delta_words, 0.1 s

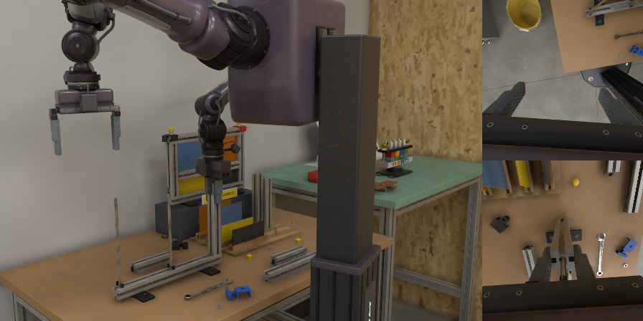R -86 408 1535, 0 100 0, 71 0 -70, 30. L -327 175 1088, 1 100 0, 87 0 50, 110. Base. Camera 1344, 0 19 98, 100 1 0

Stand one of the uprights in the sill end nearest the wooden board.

R down 1 away 1 tipright 1 open 14 L right 0 tipaway 0 B500500500
